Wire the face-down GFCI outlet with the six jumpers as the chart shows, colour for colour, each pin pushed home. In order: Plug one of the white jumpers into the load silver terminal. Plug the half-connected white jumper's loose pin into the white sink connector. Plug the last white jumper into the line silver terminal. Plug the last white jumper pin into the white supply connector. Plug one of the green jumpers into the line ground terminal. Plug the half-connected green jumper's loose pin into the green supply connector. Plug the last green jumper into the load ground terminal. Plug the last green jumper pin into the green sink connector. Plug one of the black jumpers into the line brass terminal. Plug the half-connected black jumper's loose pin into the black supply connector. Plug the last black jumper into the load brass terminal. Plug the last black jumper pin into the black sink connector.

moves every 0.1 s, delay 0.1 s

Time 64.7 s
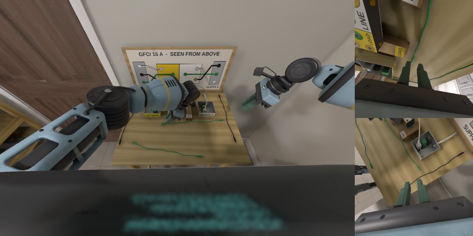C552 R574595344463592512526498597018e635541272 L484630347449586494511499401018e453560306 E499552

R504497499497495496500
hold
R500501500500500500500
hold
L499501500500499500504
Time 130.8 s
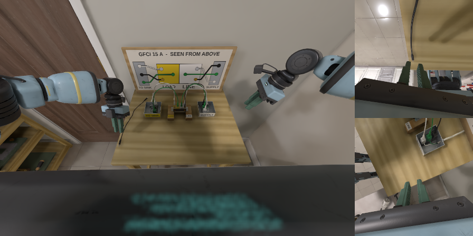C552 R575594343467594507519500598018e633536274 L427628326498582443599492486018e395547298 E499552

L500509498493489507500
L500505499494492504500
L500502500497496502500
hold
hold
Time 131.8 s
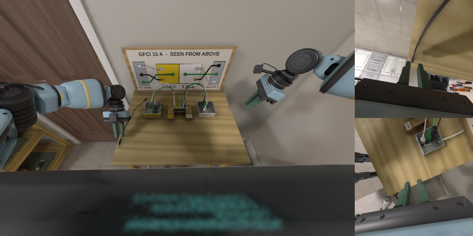C552 R575594343467594506519500598018e633536274 L426634320502576435600501503018e394551297 E499552

L499512494
L499508498
L500504500
hold
hold
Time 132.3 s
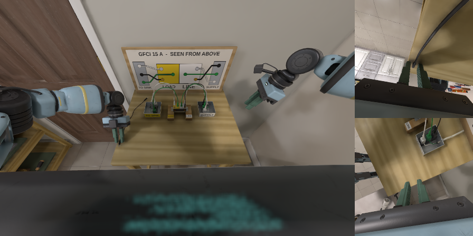C552 R575594343467594507519500598018e633536274 L426638318503576435600501505018e394553297 E499552

hold
L500501500500500500482
hold
hold
hold
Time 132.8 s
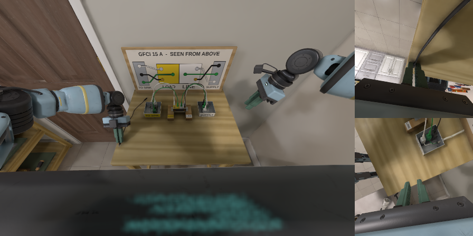C552 R575594343467594507519500598018e633536274 L426638318503576435600500505007e394553297 E499552

hold
hold
L500493499504497499500
L503484498509495497500
L512474496512493495500
L523471493513492495500
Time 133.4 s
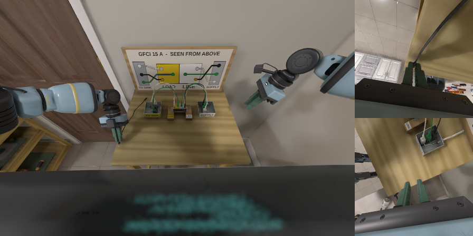C552 R575594343467594507519500598018e634536274 L427633317508581442599497510007e389549294 E499552

L532473490515491495500e478477481
L536480489515490494500e483482484
L539485488514490494500e487487488
L540490487514491494500e492492492
L541488490515491495500e496491495
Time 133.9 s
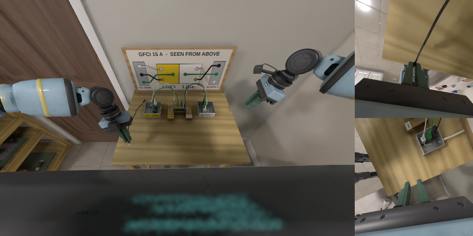C552 R575594343467594506519500598018e633536274 L446622312524592469595483524007e378539285 E499552

L540485492516491495500e501488499
L539483495516492496500
R500501500 L537478499515492496500
L534473504516492496500
L530471507516493496500
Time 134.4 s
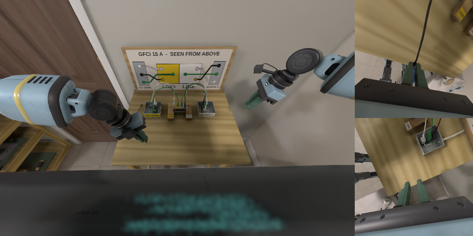C552 R575594343467594507519500598018e633536274 L467612310534594502589468531007e379532285 E499552

L526468511517494498500
L523466515517494499500e516480508
L520466518517495500500e518479508
L518466520518495501500e520481508
L518470524518496502500e523484510
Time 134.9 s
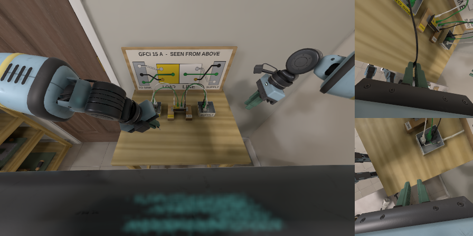C552 R575594343467594507519500598018e633536274 L480594317534588535586456528007e387522289 E499552

L519475529518497504500
L519489533517498505500
L517501536517499506500
L513515536517500508500e532510519
L509525533516501510500e532514518
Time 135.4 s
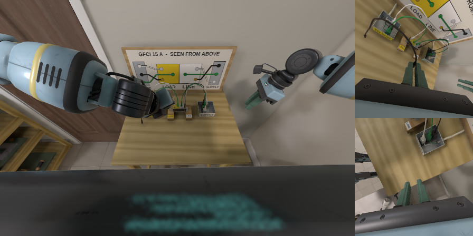C552 R575594343467594507519500598018e633536274 L489588335524574563589457517007e402518297 E499552

L507531530514502512500e532519517
L506533529512503513500e531520514
L504534529510504514500e531518512
L504532531507505516500
L504528533503506517500
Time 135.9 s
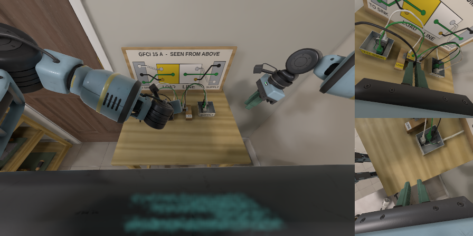C552 R575594343467594507519500598018e633536274 L493604351513562577597477503007e419527306 E499552

L504521534501506516500
L502515530499505513500
L501511524497504510500e509510502
L501508515497503505500e502511501
L500507507499501502500
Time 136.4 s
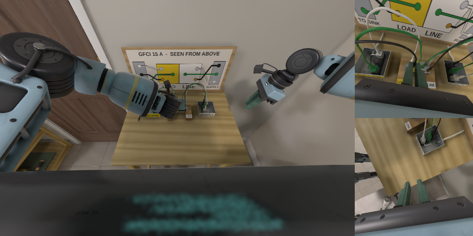C552 R575594343467594507519500598018e633536274 L494614367505565576600501493007e430534309 E499552

L500505502
L500502500
hold
hold
hold
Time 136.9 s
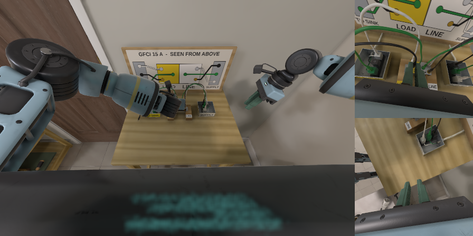C552 R575594343467594507519500598018e633536275 L494615368504565576600502493007e431535309 E499552

hold
hold
hold
hold
hold
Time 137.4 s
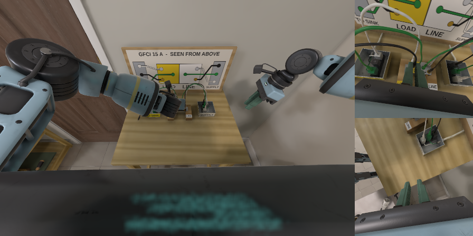C552 R575594343467594507519500598018e633536275 L494615368504565576600501493007e431535309 E499552

hold
L500505500
L499510501
L499513501
L500512500
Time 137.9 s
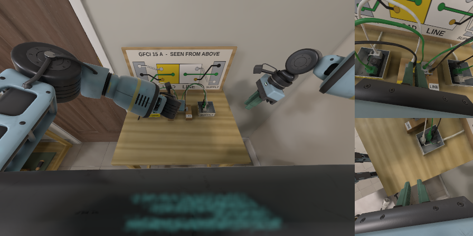C552 R575594343467594507519500598018e633536275 L494618368504565576600501493007e431536309 E499552

L500509500
L500507500e497509501
L500505500e495511500
L499504500e494510500
L500502500500500499500
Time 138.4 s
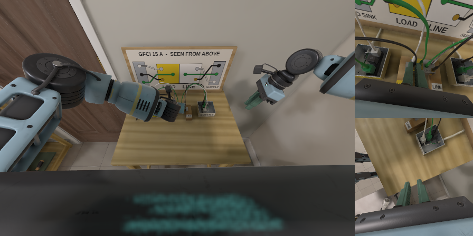C552 R575594343467594507519500598018e633536274 L494622368504565576600502493007e430542309 E499552

hold
hold
hold
L500507500
L500512500
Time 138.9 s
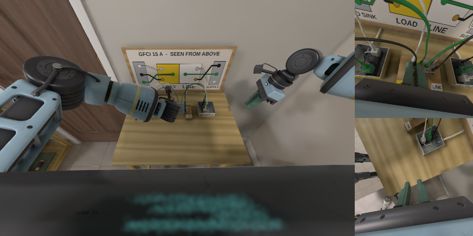C552 R575594343467594507519500598018e633536274 L494622368505564576600501493007e429543309 E499552

L499515499498500501500
L499517499496500501500
L499520499
L498520499495500500500
hold
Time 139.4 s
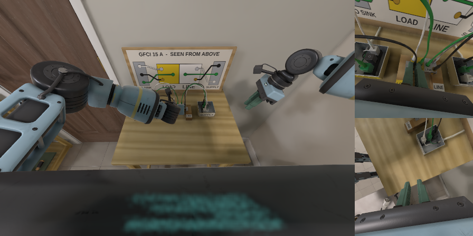C552 R575594344467594507519500598018e633536275 L494624369505564577600501493007e430546310 E499552

L498520498
hold
hold
L499512499496500501500e503500500
L500505500497500501500e502496500
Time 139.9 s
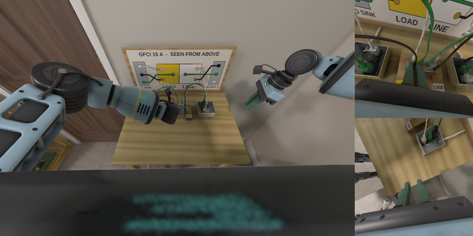C552 R575594343467594506519500598018e633536275 L494624369505563577600501493007e430546310 E499552

L500504500e501497500
hold
hold
hold
L500502500499500500510
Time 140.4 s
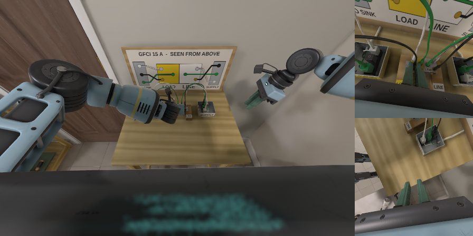C552 R575593343467594507519500598018e634536274 L494624368504564576600501493007e430545309 E499552

L500501500499500500508
hold
L500499499
L499499495
L497497490
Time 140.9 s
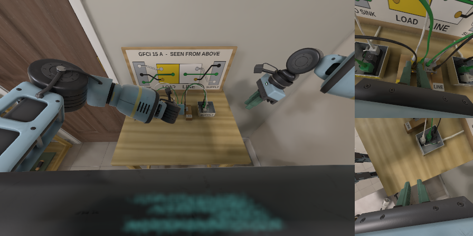C552 R575593343467594507519500598018e633536274 L494624367504565576600501493015e429544309 E499552

L493493481
L487490474499501500500e483487498
L479487468496504501500e474479495
L471485466493507502500e463473491
L465485468490510503500e457470486
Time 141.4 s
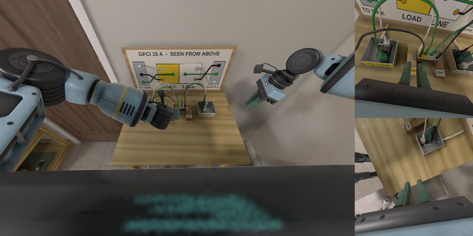C552 R575594343467594507519500598018e633536274 L487618355507568573599502489015e421538308 E499552

L461487471488512504500e449476480
L458486474488513505500e444482474
L457487476487513505500e445488469
L456488478487513505500e447492465
L456487480487513504500e449498461
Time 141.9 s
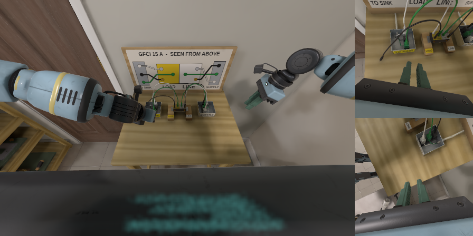C552 R575594343467594507519500598018e634536274 L465610340515583554594504467015e394527296 E499552

L459490482487513504500e459501464
L465491485488513504500e469501470
L476494490489511503500e481504481
L485497494491508503500
hold
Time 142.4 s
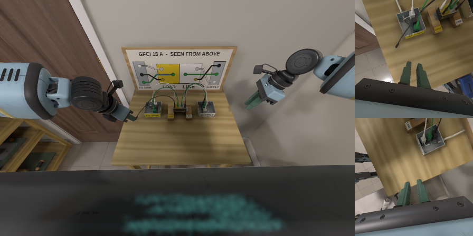C552 R575594343467594507519500598018e634536274 L447605332520593531584500446015e374527278 E499552

L498500500499501501500
hold
hold
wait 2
L497505507502504502503
L494511515504508504500
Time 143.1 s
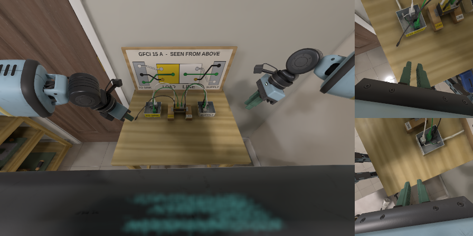C552 R575594343467594507519500598018e634536274 L446605331519594529583500444015e374527278 E499552

L489522526506510505500
L486530535508512506500
L487534533509513507500
L490532524509513507500e505522509
L494526513507511506500e502520504
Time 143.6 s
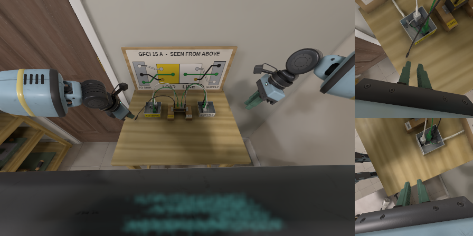C552 R575594343467594507519500598018e634536274 L440617345516592536570515430018e377533282 E499552

L498517506506508504500
L500507502504504502500
hold
hold
hold
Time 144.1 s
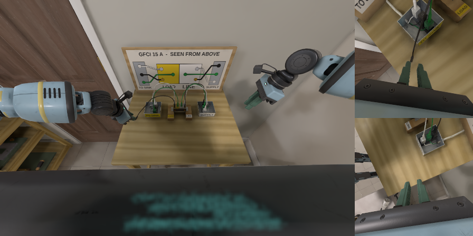C552 R575594344467594507519500598018e633536275 L439626349515590541559526424018e377539284 E499552

hold
L498510504499496504500
L497519508498492508500
L499521510497490509500
L502517511498491508500
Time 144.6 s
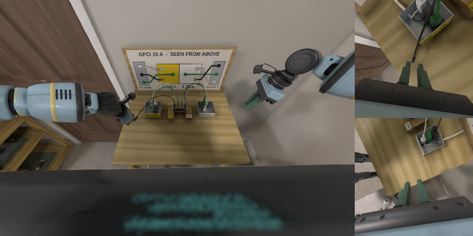C552 R575594344467594507519500598018e633536275 L438631351505591540563529428018e381541288 E499552

L503511508499494505500
L502506505
L501502502
hold
hold
hold
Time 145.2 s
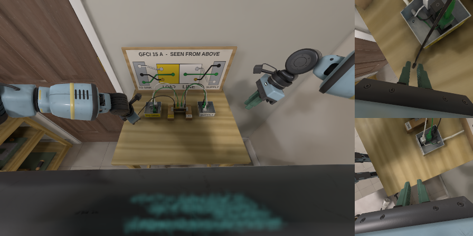C552 R575594344467594507519500598018e633536275 L439635354496592539566532432018e388544294 E499552

L500500500500500500482
hold
hold
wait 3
L500494501500504496500
L501486501500507492500
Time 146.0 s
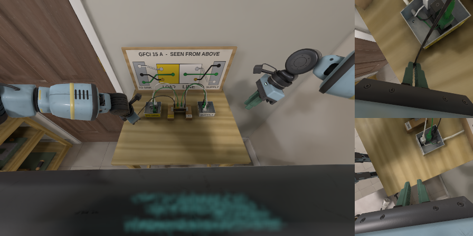C552 R575594344467594507519500598018e633536275 L439635354496592539566532432007e388544294 E499552

L502476502500509488500e481488485
L504470503500511486500e480486483
L508468507501513485500e484490486
L513469512501513485500e490496490
L517476517501512485500
